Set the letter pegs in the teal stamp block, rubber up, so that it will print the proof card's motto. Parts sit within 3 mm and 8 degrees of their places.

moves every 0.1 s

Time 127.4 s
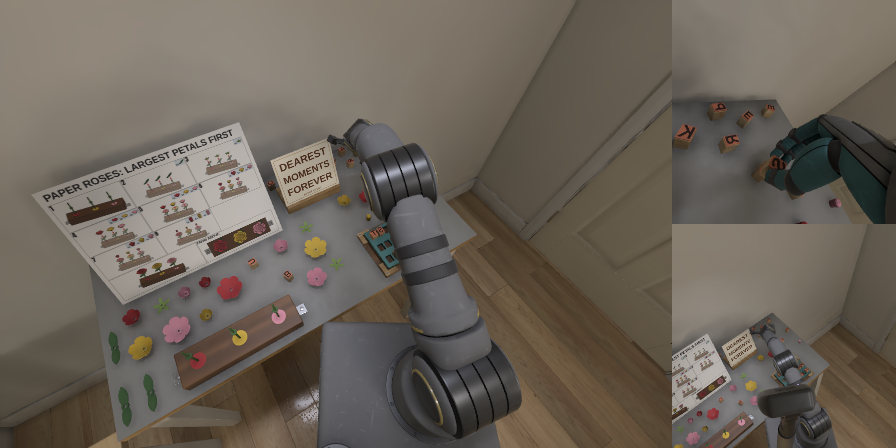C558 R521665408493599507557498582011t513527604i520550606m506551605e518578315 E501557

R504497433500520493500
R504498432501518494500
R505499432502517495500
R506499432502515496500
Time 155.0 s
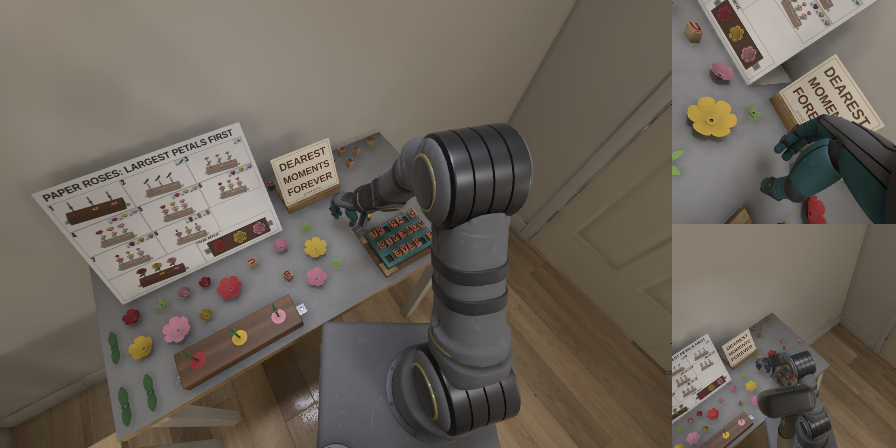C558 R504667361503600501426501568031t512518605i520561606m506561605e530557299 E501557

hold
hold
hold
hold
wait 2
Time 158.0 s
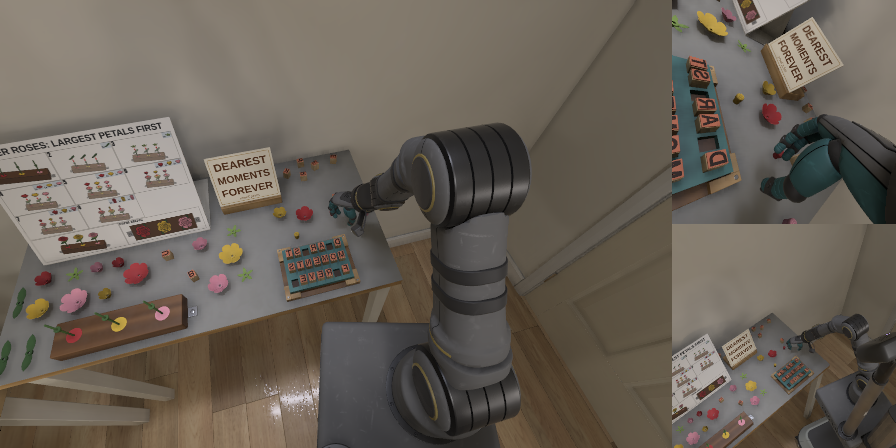C558 R503667361503600502426500567031t512518605i520561606m506561605e526557298 E501557

B527428534
B526429533
B525431533
B525433532
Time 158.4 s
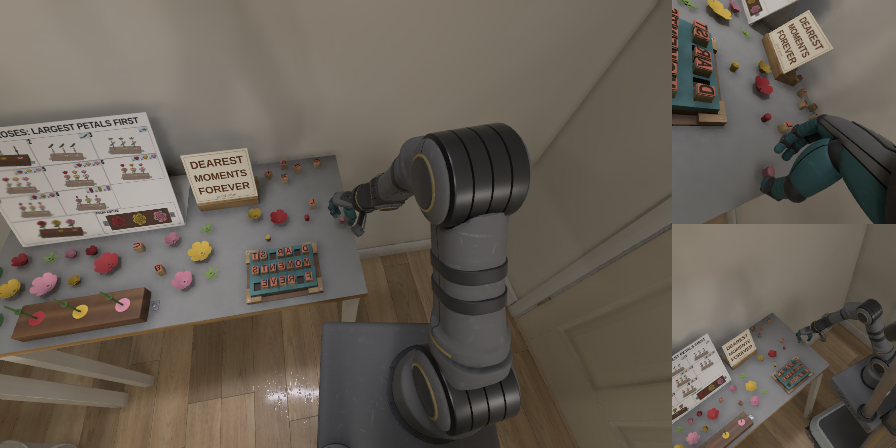C558 R503667361503600502426500567031t512518605i520561606m506561605e526557298 E501557

B524436530
B522439528
B520443527
B519448525
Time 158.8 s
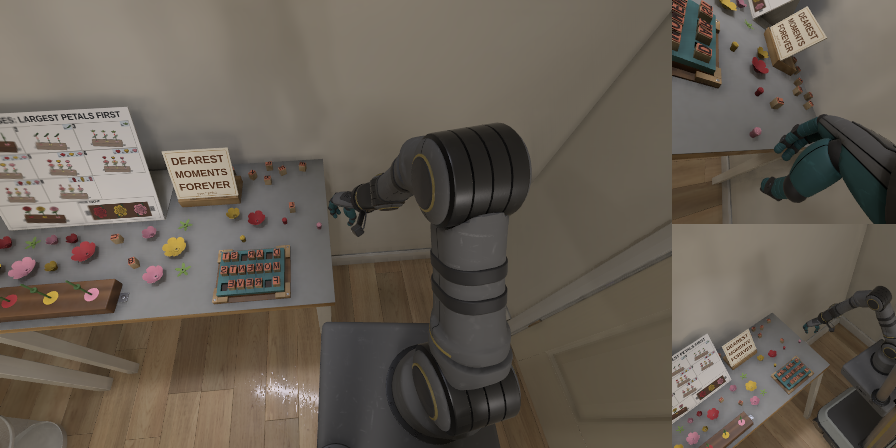C558 R503667361503600502426500567031t512518605i520561606m506561605e527557298 E501557

B518453522
B515458520
B513463517
B510470514
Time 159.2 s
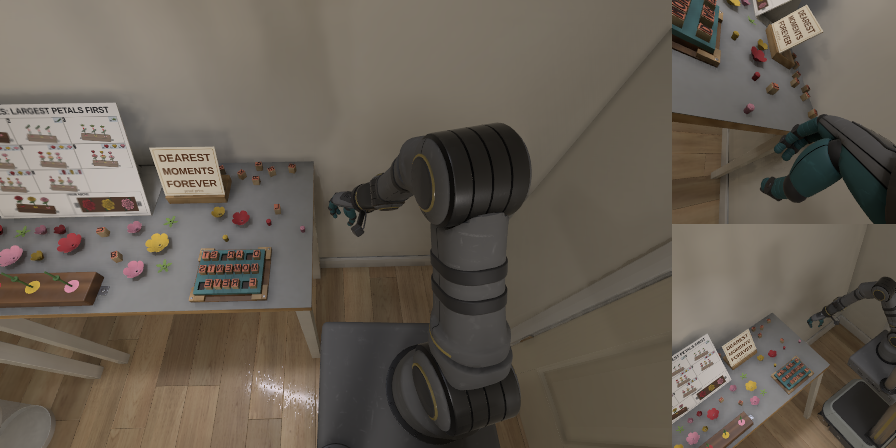C558 R503667361503600502426500567031t512518605i520561606m506561605e528557299 E501557

B508476511
B506483508
B504489505
hold
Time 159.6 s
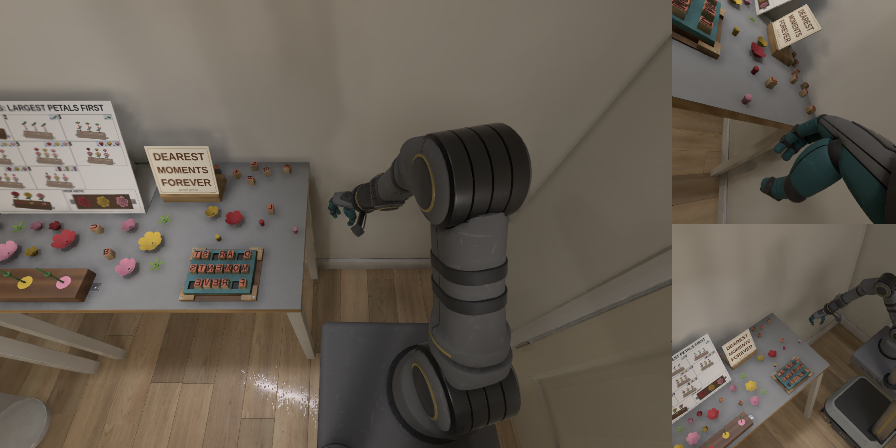C558 R503667361503600502426500567031t512518605i520561606m506561605e529557299 E501557

hold
hold
hold
hold
B501500500
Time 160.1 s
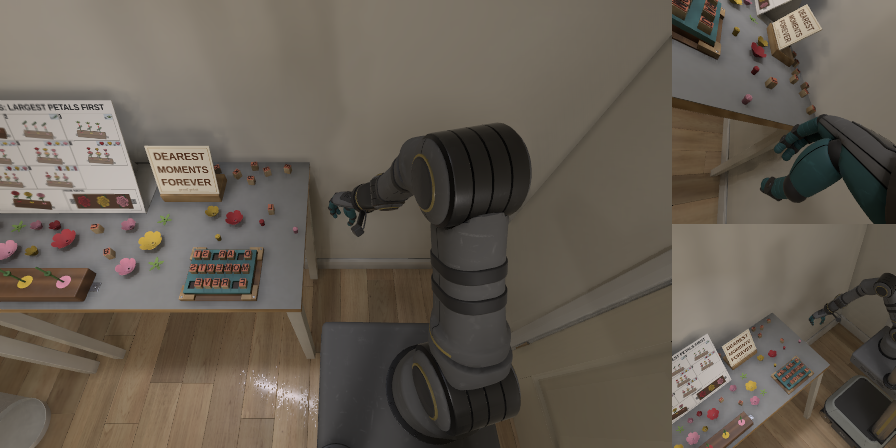C558 R503667361503600502426501567031t512518605i520561606m506561605e530557299 E501557

B510500500
B525501500
B541502500
B552502501
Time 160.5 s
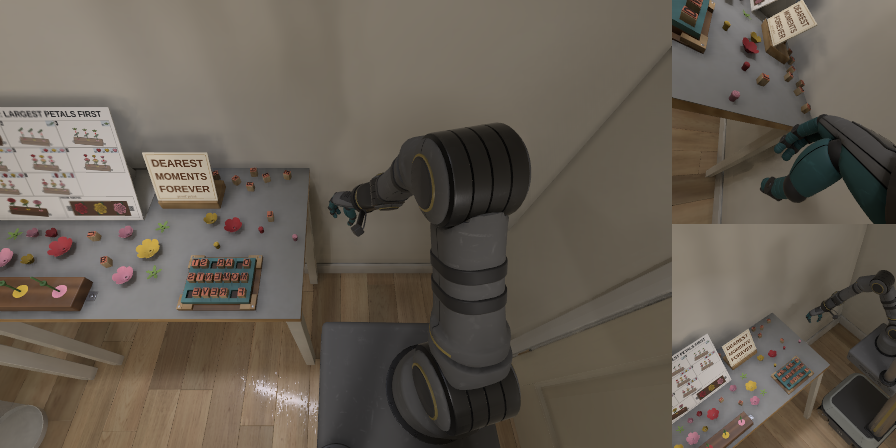C557 R503667362503600503426500567031t512518605i520561606m506561605e530557300 E501557

B556502501
B554502501
B547502500
B534501500
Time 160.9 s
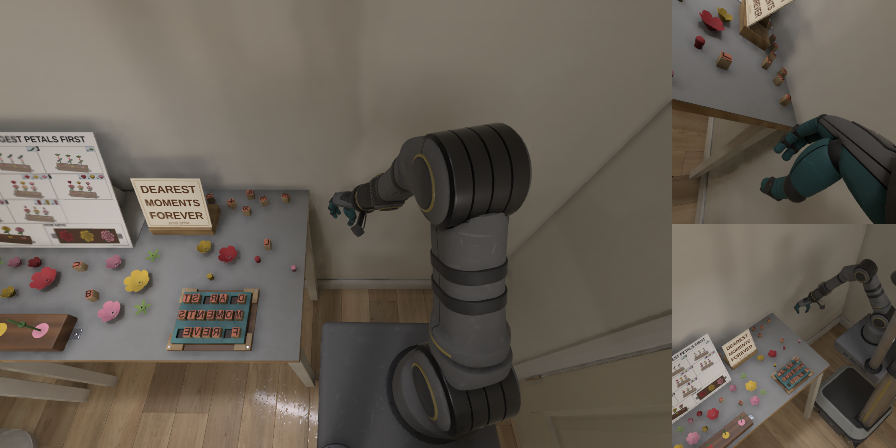C558 R503667361503600502426501567031t512518605i520561606m506561605e530557298 E501557

B517500500
hold
hold
hold
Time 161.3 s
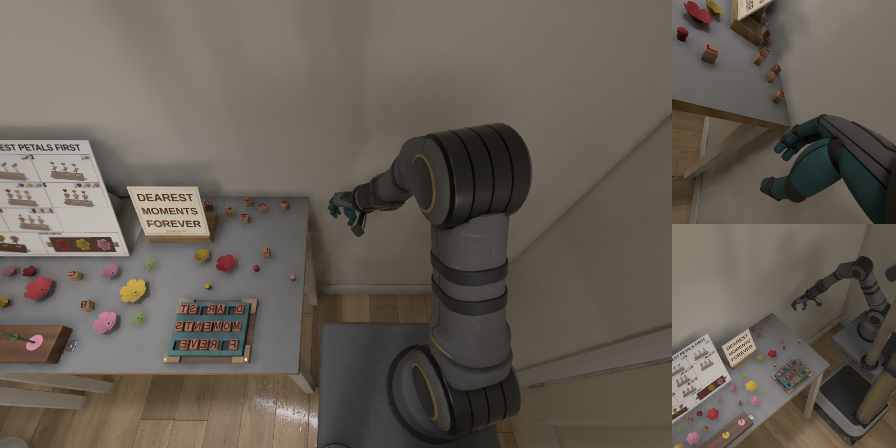C558 R503667361503600502426500567031t512518605i520561606m506561605e530557299 E501557

hold
hold
hold
R490500505500497500500
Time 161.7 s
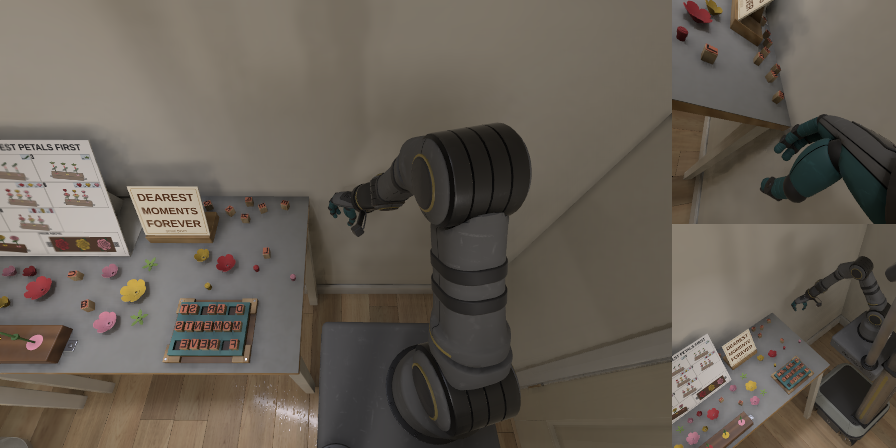C558 R503667361503600502426501567031t512518605i520561606m506561605e530557299 E501557

R479502510501494500500
R463503518501489500500
R453504523502486499500
R444504528501483500500
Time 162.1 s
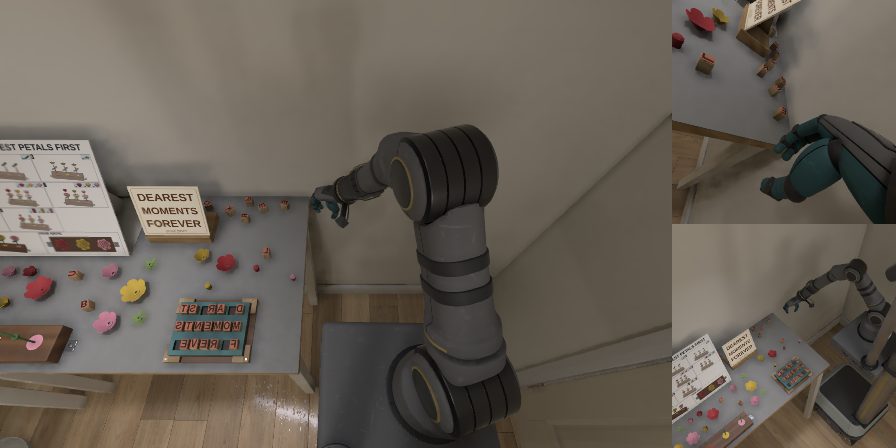C558 R490668368503600504418500557031t512518605i520561606m506561605e525561303 E501557

R440505530501482500500
R441507530501483500500
R445509528502485499500
R456510523502489500500
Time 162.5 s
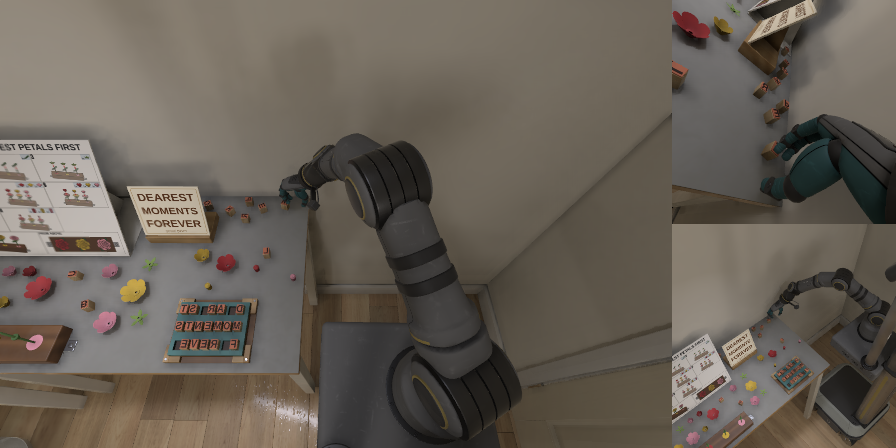C558 R469671378503600505408501539031t512518605i520561606m506561605e514573310 E501557

R468509517502493500500
R483506509501496501500
R493502504
hold
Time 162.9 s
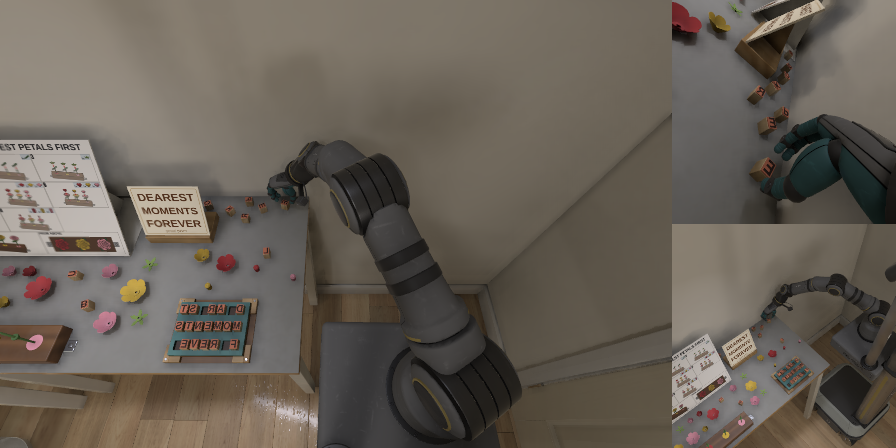C558 R463673382503600506406500534031t512518605i520561606m506561605e510581313 E501557

hold
hold
R501506501
R500512501t500505500i500497500m500498500
R499514501t500507500i500494500m500495500
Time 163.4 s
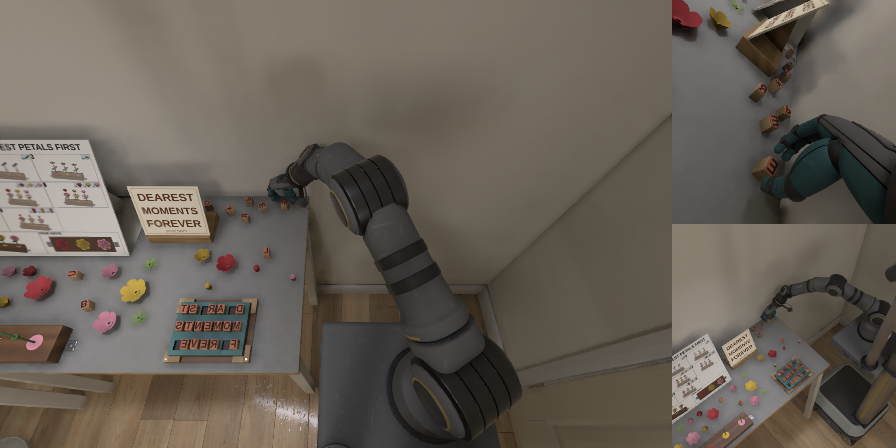C558 R462676382502600506406500534028t512520605i520559606m506560605e509582313 E501557

R500510501
R500505500t500506500i500494500m500495500
Rt500505500i500494500m500495500
Rt500501500i500498500m500495500
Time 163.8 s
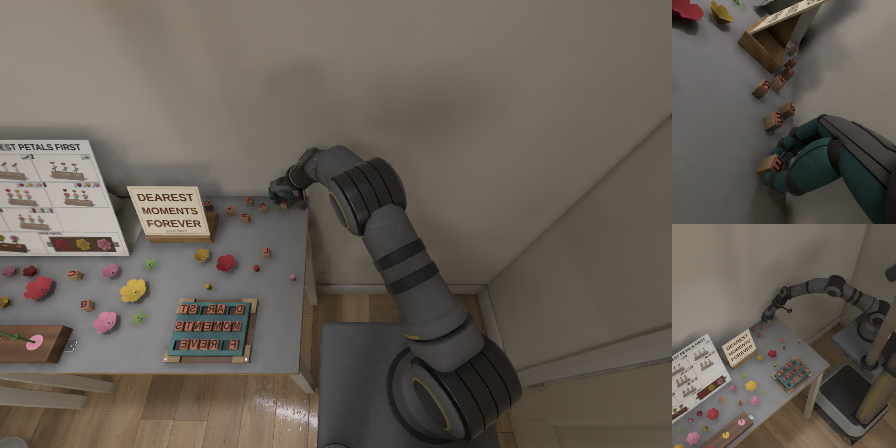C558 R462678382502600506406500534017t512524605i520554606m506555605e509584314 E501557

R501499500t501503499i500498499m500499500
R501492500t501508498i499496499m500499499
R501482498500501500500t502514496i499494498m499497498
R498473488500507500500t502516495i499492497m499494497
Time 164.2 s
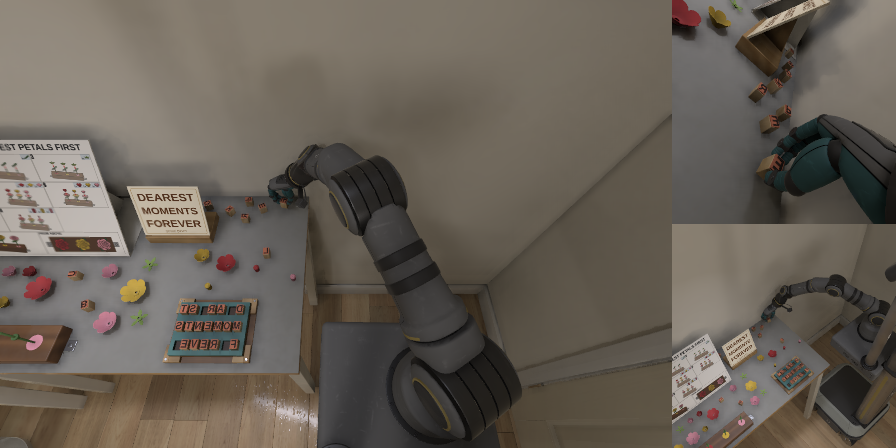C558 R462674381502600506406500535016t512526605i520554606m505555605e509583313 E501557

R495470475500514500500t502514495
R491469459500521500500i499491498
R489470448500526501500
R487474440499528502500t501514496
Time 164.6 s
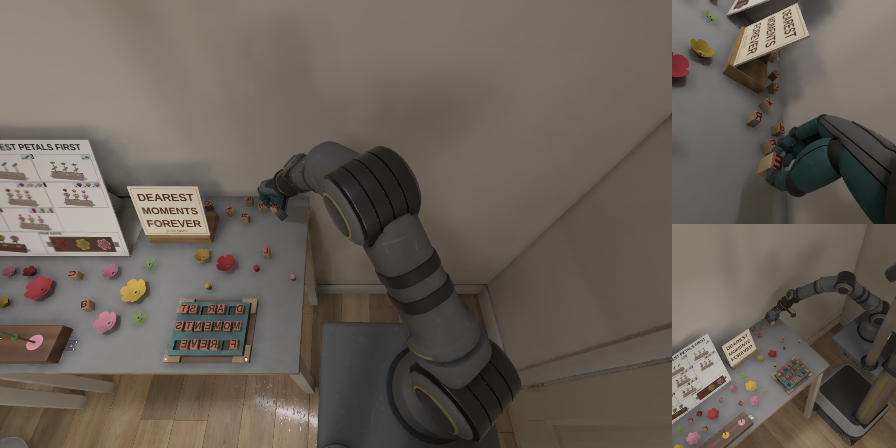C558 R459664367503600506419499558012t512528603i521554606m505551603e508568301 E501557

R486481437499529503500
R484488435499529504500t503511497i497488496m501500501e495474453
R483494434500529505500e495481458
R482499434501529506500
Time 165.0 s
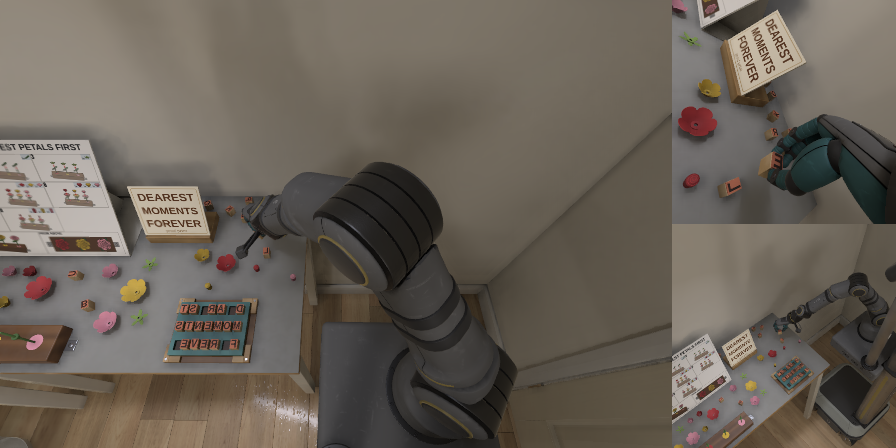C558 R452659344499600505444495583011t511529604i520555606m505551604e507557285 E501557

R483503434502529506500
R482506434503528507500
R482507434503528507500
R482509438504526506500
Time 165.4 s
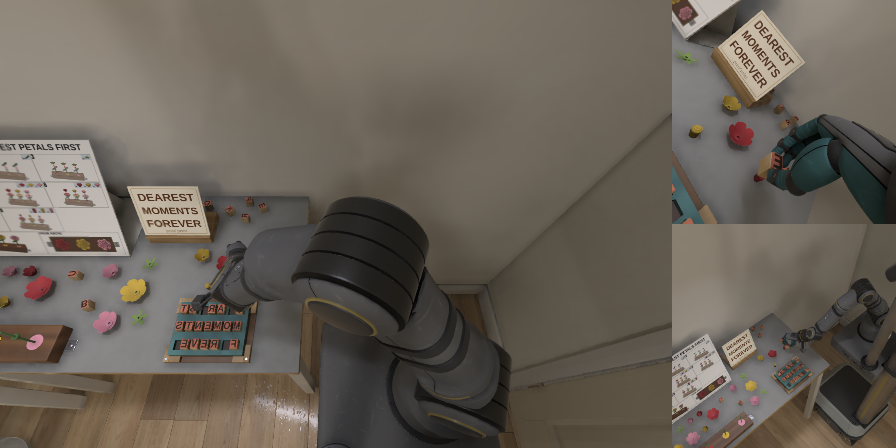C558 R445661321492599510477489597011t511529604i520554606m505551604e504556275 E501557

R483512444503524504500
R486512455503520503500
R490510467502515502500
R495506481501509501500
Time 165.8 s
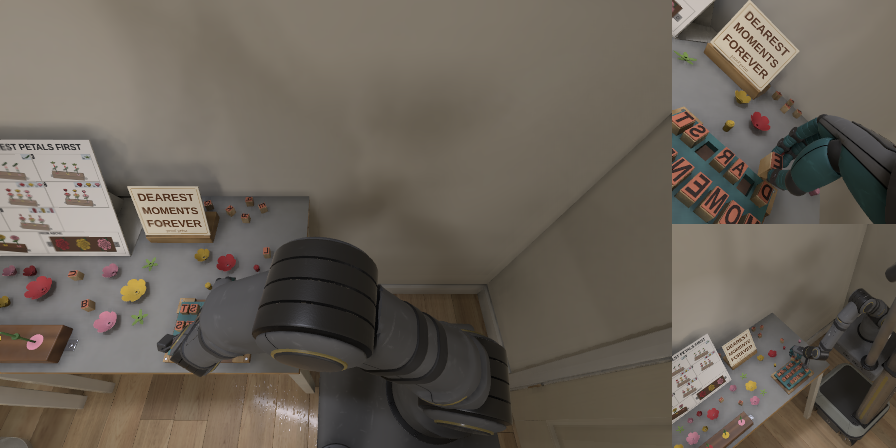C558 R440665305492598515501485599011t511529604i520554606m505551604e495561270 E501557

Rt504509498i499489497
Rt504507498i499490497m500501500
hold
hold
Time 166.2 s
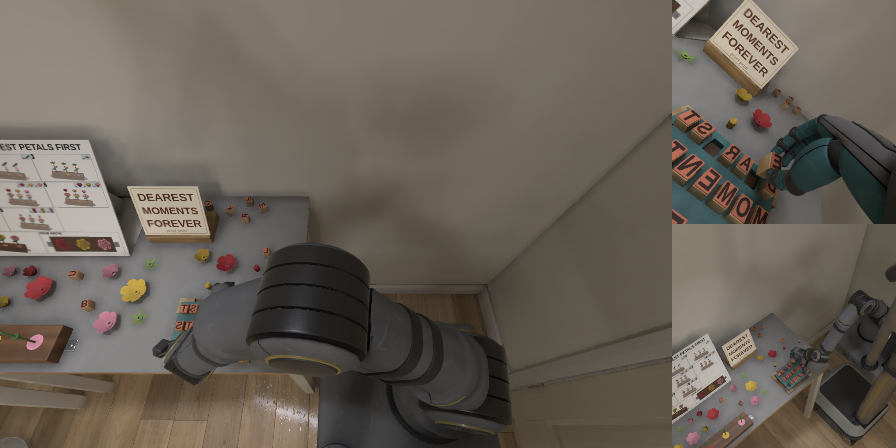C558 R440666304492599515503485599013t512527604i521554606m505552604e494562269 E501557

hold
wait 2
Rt503509497
Rt503510497
Ri497490496
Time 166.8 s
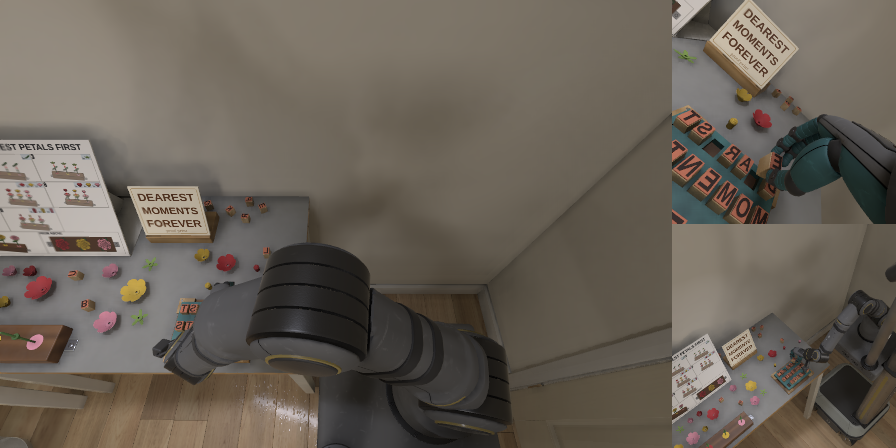C558 R440666304492599515503485599013t512527604i521554606m505552604e494562269 E501557

hold
Rm500499500
R502499502t503511497
R507496504500503499500i499489497
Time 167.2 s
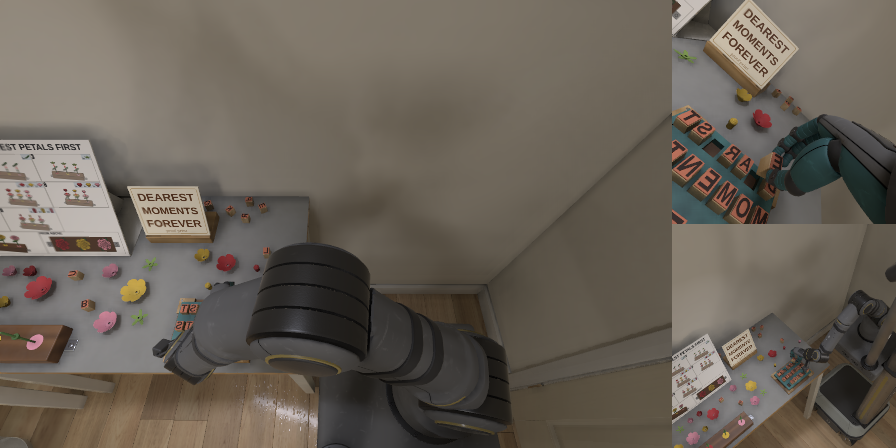C558 R440666304492599515503485599013t512527604i520554605m505552604e494562269 E501557

R514494507499506498500
R524495510498510497500
R532500513496513496500
R536508515495515495500
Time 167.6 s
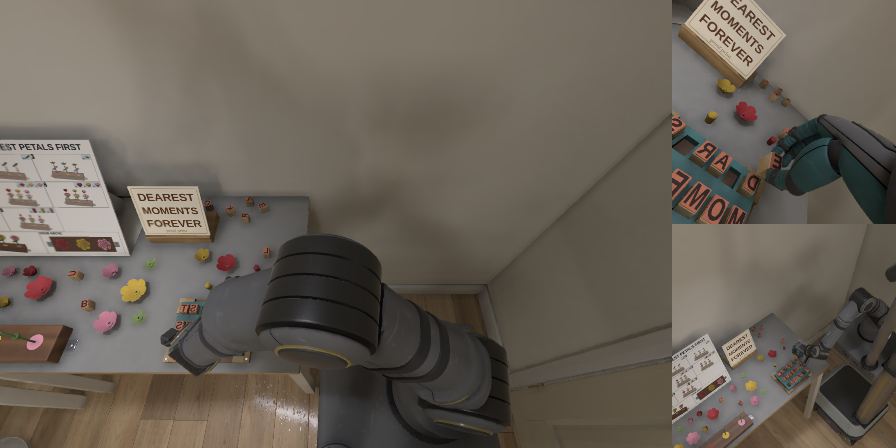C558 R447664307497599514512487598013t512528604i521554606m505551604e496560270 E501557

R535514515495515495500t503512496i498488496
R529516513495512496500
R522513509495508498500i497488496
R513507505496504499500
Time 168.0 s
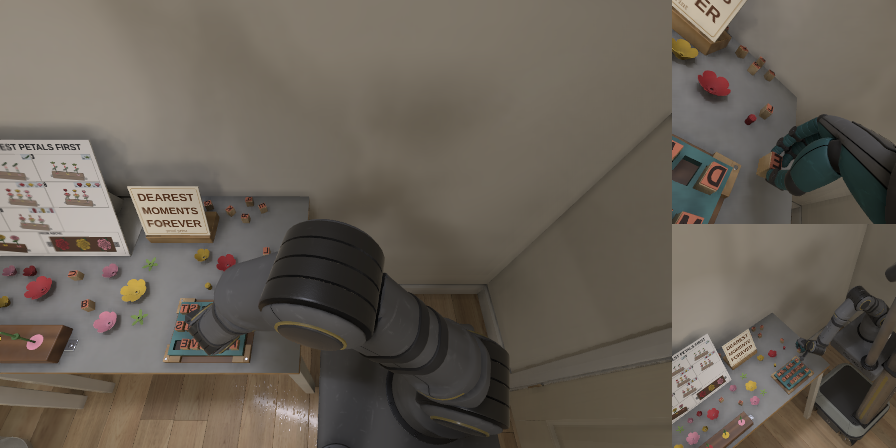C558 R458669311503600507527492596012t512528604i521554606m505551604e497561274 E501557

R507503502498502499500
hold
hold
hold
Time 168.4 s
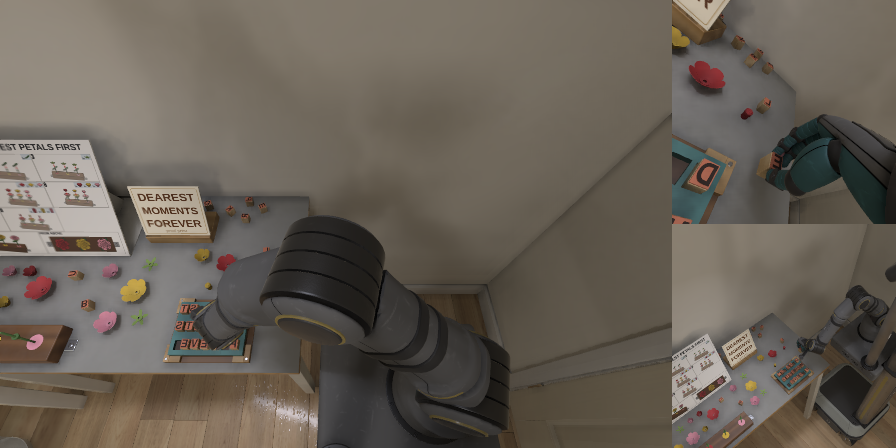C558 R459670312504600506529493596012t512528604i520554606m505551604e497561275 E501557

R500506500
R500513500
R501517500
R501516501
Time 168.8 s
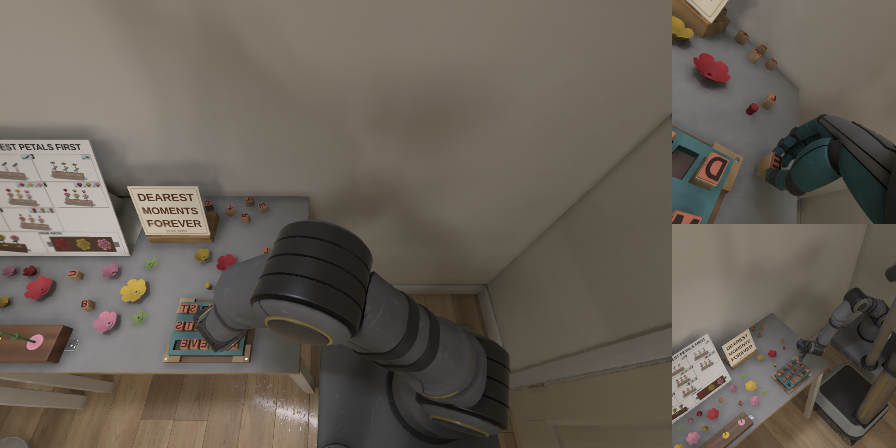C558 R459675312505600506529493596012t512528604i520554606m505551604e494563275 E501557

R501512501
R501509501
hold
hold
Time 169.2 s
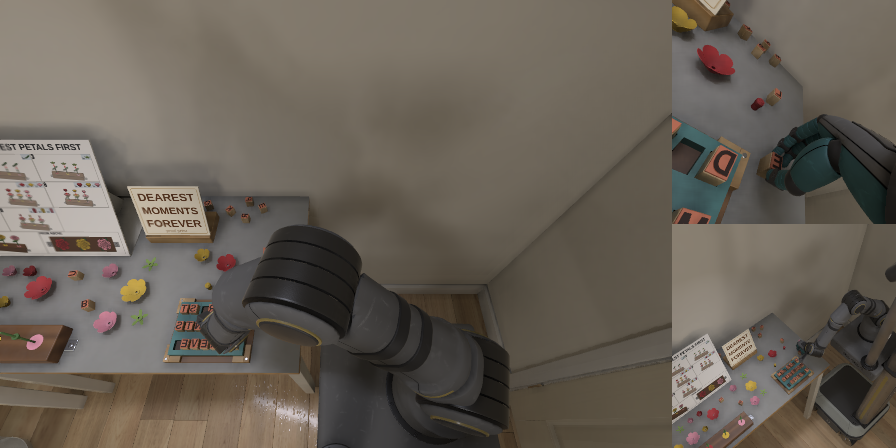C558 R459678312504600506529493596012t512528604i520554606m505551604e492565275 E501557

hold
Rt502509498i499491497
Rt501503499i500497499
Rt500499500i500501500m500501500
Rt500499500i500501500m500502500
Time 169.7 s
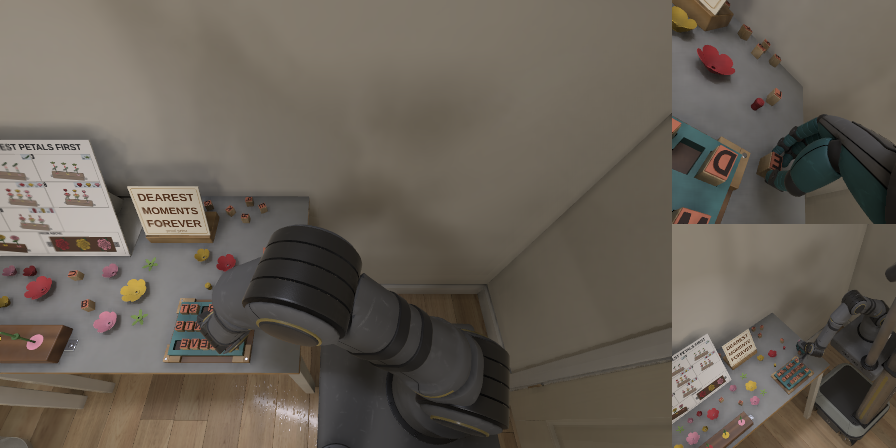C558 R459678312504600506529493596015t512526604i520555606m505552604e492565275 E501557

Rt500498500i499502500m500503500
Rt500498500i499502500m500503500
Rt500494500i499505500m500506501
Rt501495500i500503500
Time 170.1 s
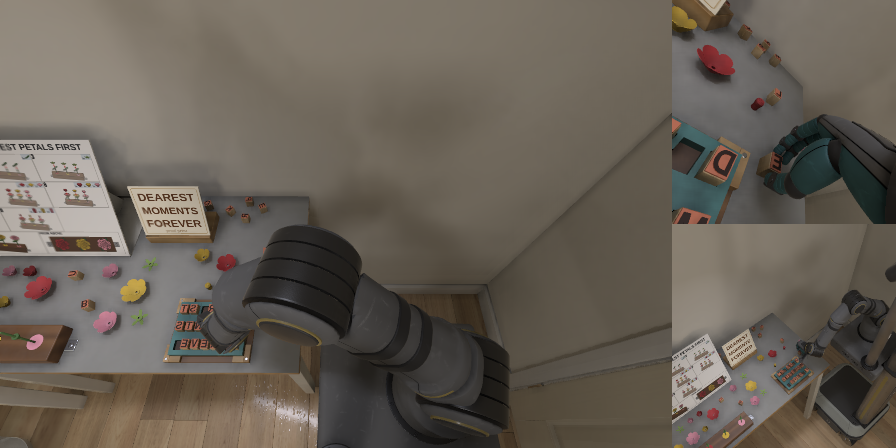C558 R459678312504600506529493596023t512522604i519559606m505557605e492565275 E501557

Rt501496500
hold
R501498500m500501500
R501491500t500499500
R501483500500498501500t500498500i501501499m500502500
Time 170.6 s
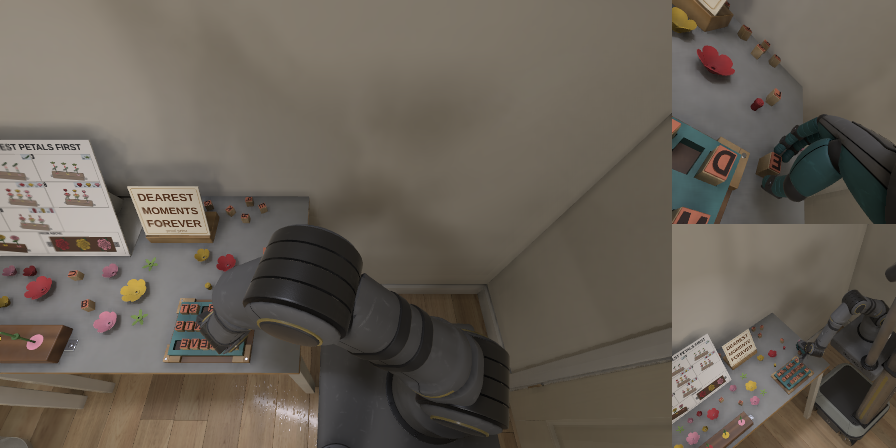C558 R459677312504600506529493596027t513520604i519560606m505559605e492565275 E501557

R501481501498490502500m500502500
R501485502496481502500t500498500
R500495503495478502500i500501500
R499501503496481502500
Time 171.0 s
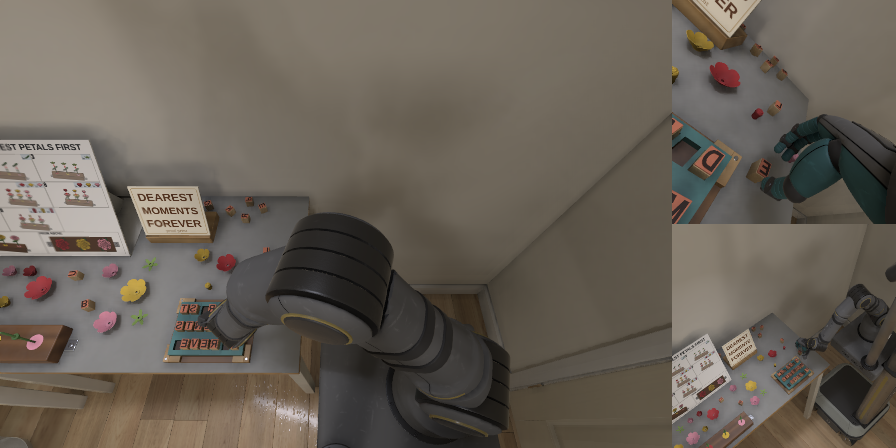C558 R459672312501600503511497599030t512518604i520561605m505561605e498559274 E501557

R498504501497488501500
R499502500
hold
hold
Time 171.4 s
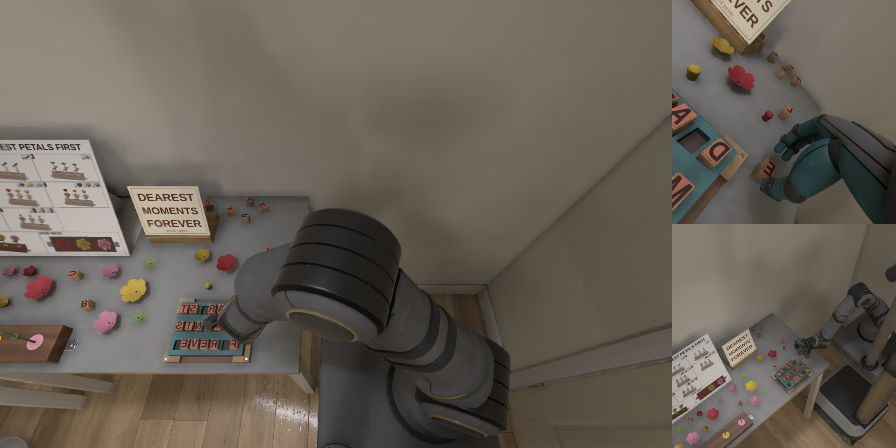C558 R458673312501600500501500600031t512518604i520561605m505561605e499559275 E501557

R501506502500499501500
R501512502500498501500t500503500i500498500m500497500
R501514502t500505500i500496500m500495500
R501511501i500496500m500495500
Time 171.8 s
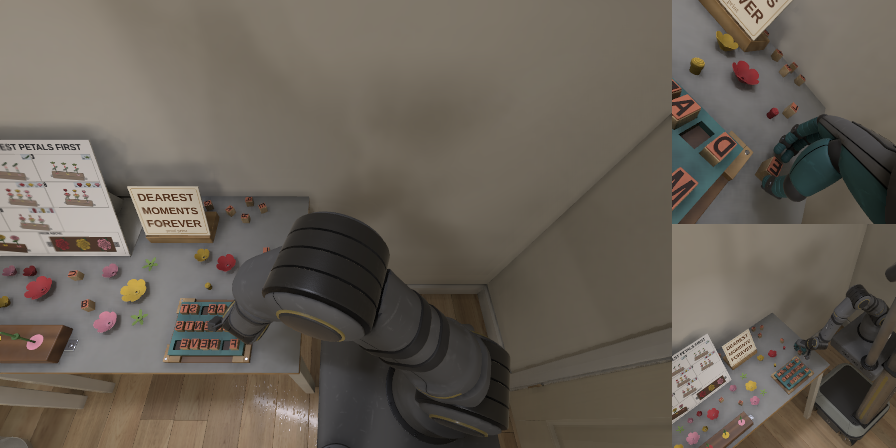C558 R458677312500600500499500600025t513521604i520558605m505558605e497561275 E501557

Rt500504500i500496500m500495500
Rt500504500i500496500m500495500
R501500501i500496500m500495500
R501498501t500499500i500496500m500499500
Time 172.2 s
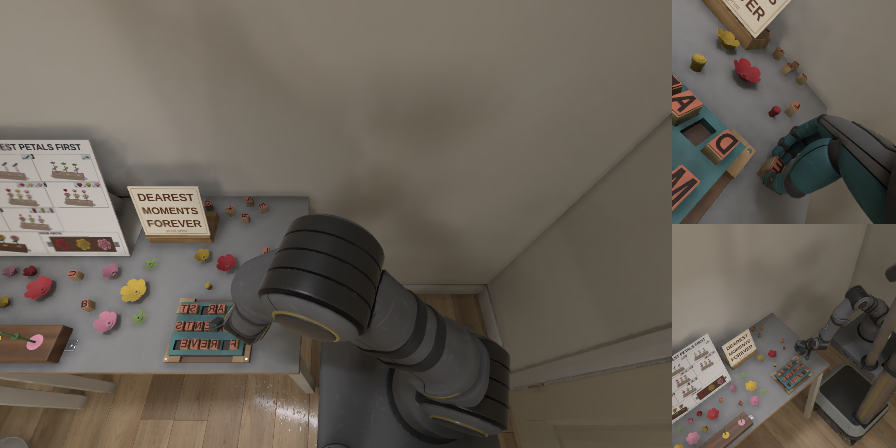C558 R458678313500600500499500600018t513523605i520554605m506553606e496561275 E501557

R501491501i500496500
R499482500t500506499i500499500m500497499
R491473495503500502500t501512497i499498499m500494498
R480469489506500505500t502516495i499496498m499493497
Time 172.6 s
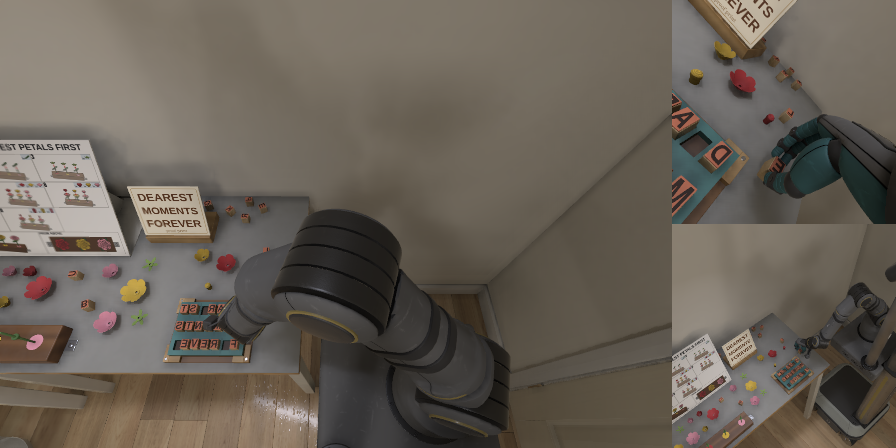C558 R456671312498600502499498600016t513524604i520553605m506553605e499559274 E501557

R467472483508501508500t501514496i499495498
R460479480509502510500i499494498m499492497
R462490483508502509500
R470499487507501507500
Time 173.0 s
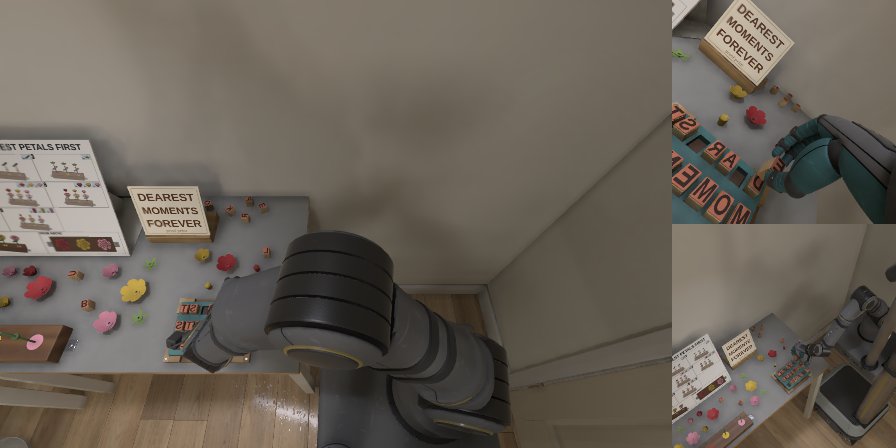C558 R443665306488598513502488599015t513525604i520554605m505552605e498558270 E501557

R483503493
R494502497502500502500
hold
R501500501500500501500
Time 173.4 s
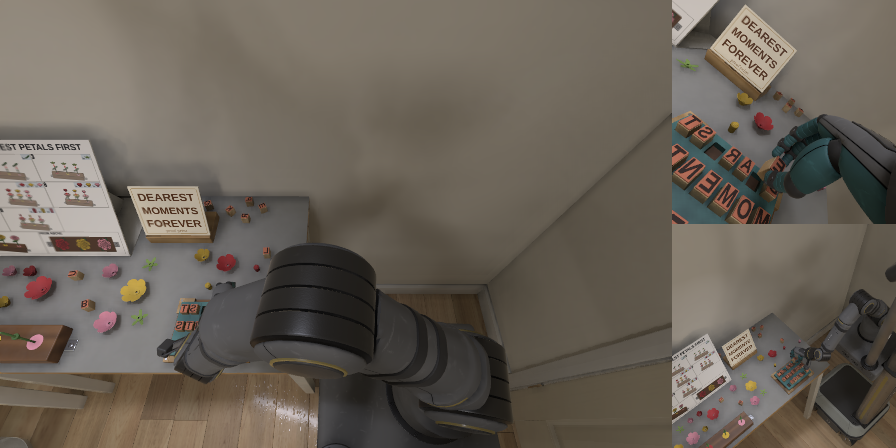C558 R440666304486598515502485599015t513525604i520553605m505552605e495561268 E501557

hold
hold
R500505500502494499500
R499510499504490498500
R499513499504490498500
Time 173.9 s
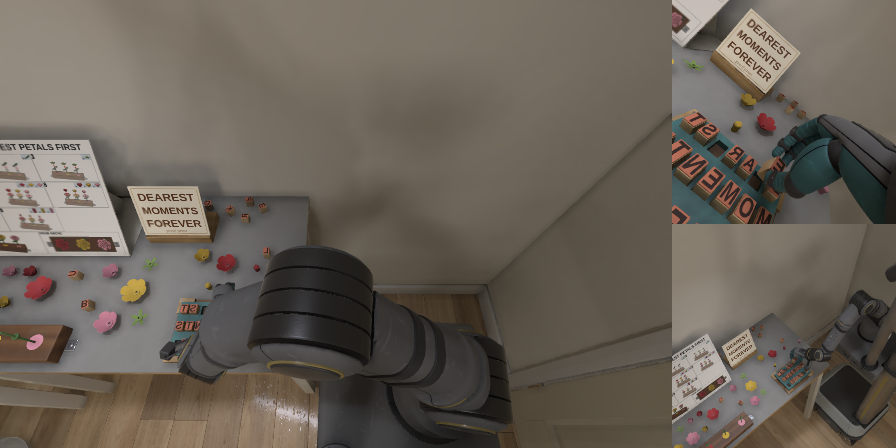C558 R439667304486598516496483598015t513525604i520553605m505552605e494562268 E501557

R499512500
R500509501
R501505501
R502502500
